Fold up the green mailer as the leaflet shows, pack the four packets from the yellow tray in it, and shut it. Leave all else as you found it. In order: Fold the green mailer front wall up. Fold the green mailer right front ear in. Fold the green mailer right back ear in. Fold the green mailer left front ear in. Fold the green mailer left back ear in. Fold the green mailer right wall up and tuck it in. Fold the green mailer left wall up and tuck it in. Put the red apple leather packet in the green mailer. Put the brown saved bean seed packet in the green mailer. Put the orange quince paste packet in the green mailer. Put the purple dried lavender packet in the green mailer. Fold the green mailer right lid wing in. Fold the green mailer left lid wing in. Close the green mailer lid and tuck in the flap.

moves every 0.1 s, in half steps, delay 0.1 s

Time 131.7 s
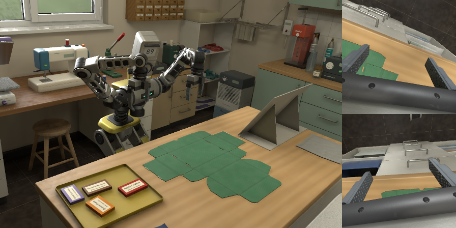C523 R473647619500600500559500580110e404609627 L544645655500600500559500580110e533607724

hold
R500496500 L500496500
R500486500e500488500 L500486500e500486500
R500474500e500472500 L500474500e500472500
R500464500e500462500 L500464500e500462500
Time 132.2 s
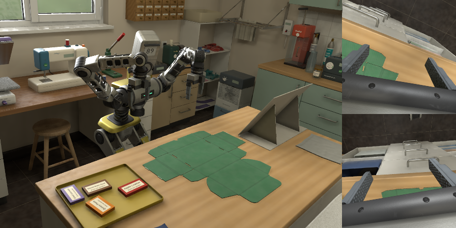C523 R473643619500600500559500580110e404606627 L544642655500600500559500581110e533604724

R500454500e500458502 L500454500e500460498
R500448500e502456502 L500448500e498458496
R500452500e502458500 L500454500e498458498
R500460500e500460500 L500458500e500460500
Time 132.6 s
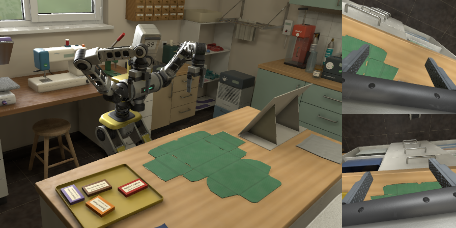C523 R473634619500600500559500580110e404599627 L544633655500600500559500581110e532597724

R500460500e500460500 L500460500e500460500
R500460500e500460500 L500460500e500460500
R500462500e500460500 L500462500e500460500
R500464500e500460500 L500462500e500460500
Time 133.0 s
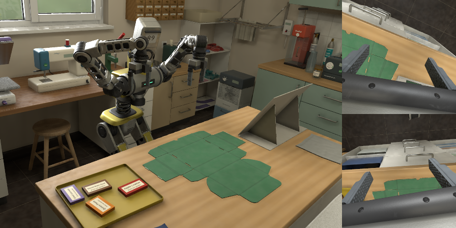C523 R473625619500600500559500580110e404590627 L544624655500600500559500581110e532588724

R500462500e500460500 L500462500e502460500
R500458500e500460500 L500460500e500460500
R500458500e500460500 L500460500e500460500
R500460500e500460500 L500458500e500460500
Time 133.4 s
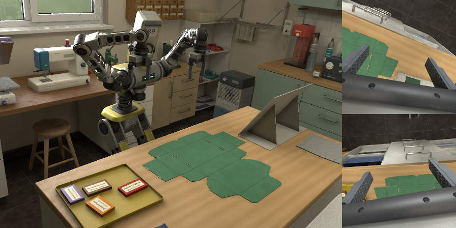C523 R473615619500600500559500580110e404579627 L544614655500600500559500581110e532577724

R500462500e500460500 L500460500e500460500
R500466500e500462498 L500466500e502460502
R500474500e498464496 L500474500e504460504
R500486500e498478498 L500486500e502474504
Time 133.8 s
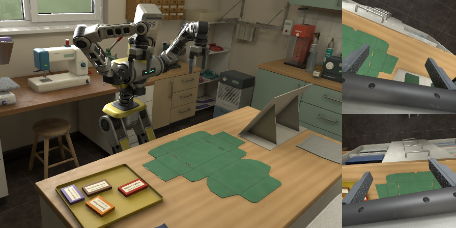C523 R473608619500600500559500580110e404571627 L544607655500600500559500580110e533568724

hold
hold
hold
hold
hold
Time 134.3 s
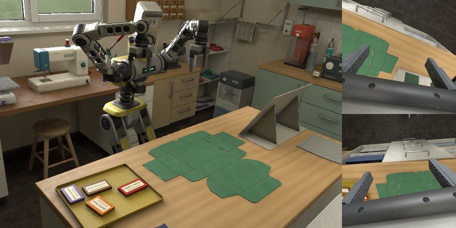C523 R473608619500600500559500580110e403570627 L544606655500600500559500581110e533567725

B500500498
B500500493
B500500486
B500500479
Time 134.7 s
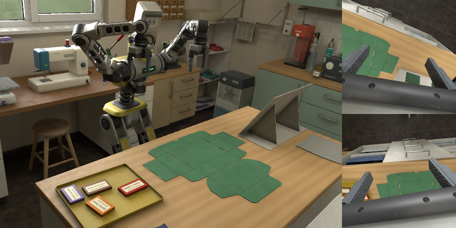C523 R472607619500600500561500580110e403570628 L543606654500600500560500580110e533567724

B500500472
B500500465
R498500500 L500500498 B500500459
B500500453
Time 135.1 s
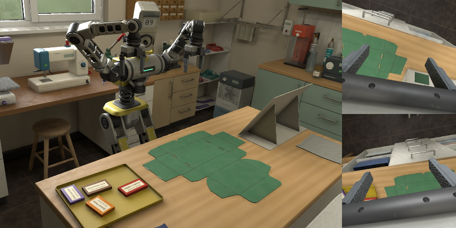C523 R461607618500600500569500572110e392570634 L536606644500600500569500573110e533567715

B500500447
B500500442
L498500500 B500500437
B500500432
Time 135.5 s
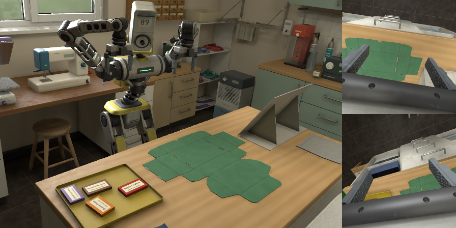C523 R443607619500600500581500559110e379570647 L521606632500600500580500559110e531567701

B500500428
B500500425
B500500423
B500500420
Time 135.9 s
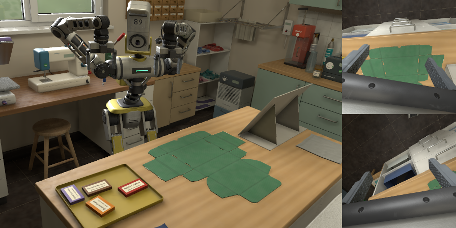C523 R424607623500600500591500542110e368570661 L503606620500600500591500542110e527567689

R498500500 B500500418
B500500417
B500500417
B500500417
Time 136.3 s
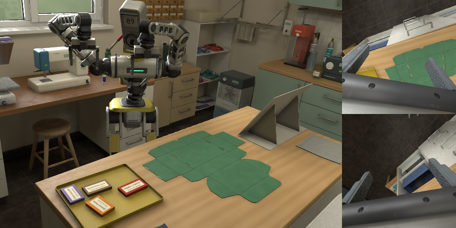C523 R398608636500600500599500515110e354570691 L473606611500600500599500515110e514567669

B500500417
B500500418
B500500420
B500500423
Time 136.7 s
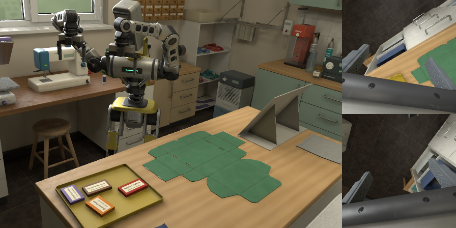C523 R381608651500600500600500493110e350570711 L449606610500600500600500493110e503567658

B500500426
B500500430
B500500434
B500500438
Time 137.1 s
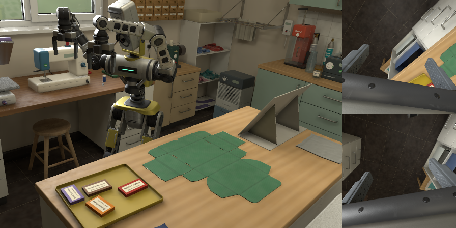C523 R368608669500600500596500471110e351570735 L425606614500600500596500472110e489567649

B500500442
R502500500 B500500448
B500500454
B500500461
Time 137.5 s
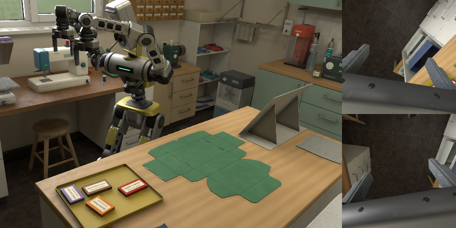C523 R360608686500600500589500454110e357570756 L406606622500600500589500454110e473567644

R500498498 B500500467
B500500473
L502500498 B500500480
B500500488
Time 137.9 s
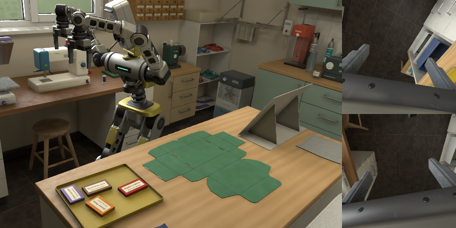C523 R358607694500600500585500447110e360570763 L399606626500600500585500447110e468567643

R502500498 B500500494
B505500499
B515500501
B527500501
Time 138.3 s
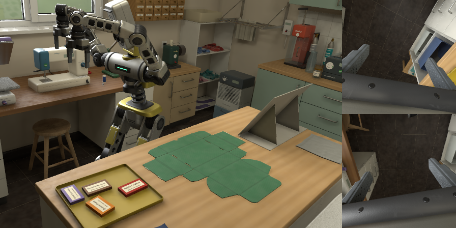C523 R357607693500600500584500446110e359570763 L397606625499600500584500446110e465567640

B539500500
B549500500
R498502498 B556500500
B561500501
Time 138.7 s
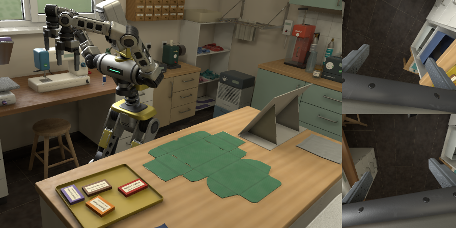C523 R347607679500600500584500446110e352570751 L387606610500600500584500446110e458567629

B563500501
B563500501
B561500501
B556500501
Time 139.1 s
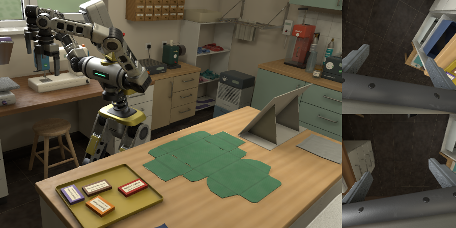C523 R331608652500600500584500446110e333570722 L371606584500600500584500446110e440567600

B548500500
L502498502 B539500500
B528500501
B516500501
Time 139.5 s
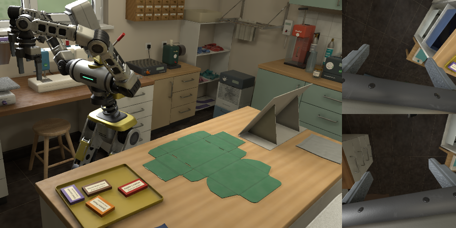C523 R322608638500600500584500446110e325570709 L362606569500600500584500446110e431567587

hold
B499500505
B499500513
B500500521
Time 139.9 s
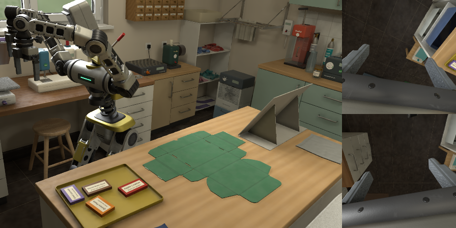C523 R321607635500600500585500448110e322570704 L363606567500600500585500448110e431567584

B501500528
B501500535
L502500500 B500500542
R502500498 B500500549
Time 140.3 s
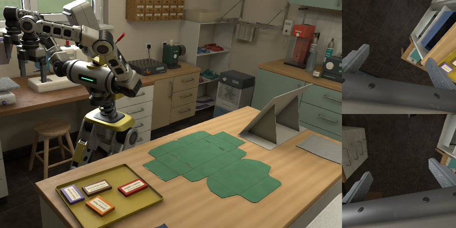C523 R324607626500600500590500455110e320570697 L371606562500600500590500456110e436567585

L502500500 B500500555
B500500560
B500500565
B500500569
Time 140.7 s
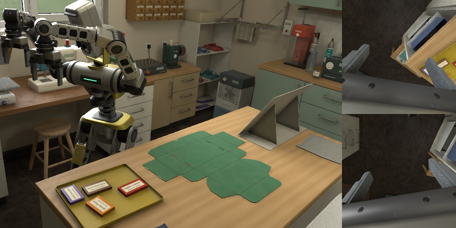C523 R333607608500600500597500474110e314570675 L392606555500600500597500474110e452567591

B500500573
R500500498 B500500577
L502500500 B500500580
B500500581
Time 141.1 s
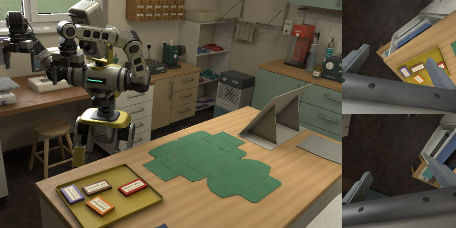C523 R347608589500600500600500497110e313570650 L417606551500600500600500497110e468567600

B500500582
B500500583
B500500583
B500500581
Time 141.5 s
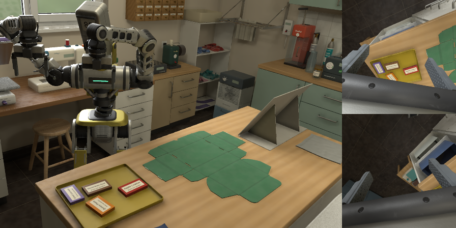C523 R365607575500600500598500519110e317570631 L441606554500600500598500519110e478567611

B500500579
B500500577
B500500575
B500500571
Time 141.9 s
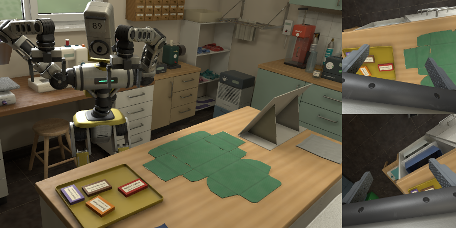C523 R389607564500600500589500545110e331570602 L469606563500600500589500545110e490567631

B500500567
B500500562
B500500556
R498500500 L498500500 B500500550
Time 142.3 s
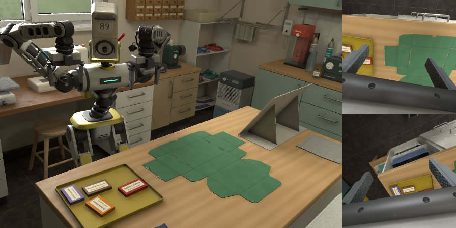C523 R408607560500600500579500561110e343570586 L486606575500600500579501561110e494567645

B500500544
B500500537
L500500498 B500500530
B500500523
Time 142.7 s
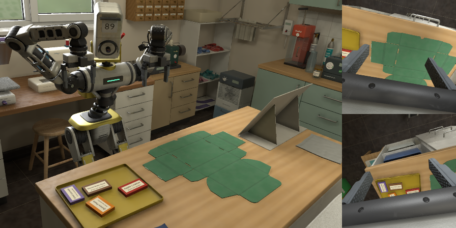C523 R419607559500600500572500569110e351570579 L495606583500600500572501569110e495567652

R498500500 B500500515
L498500500 B500500507
hold
hold
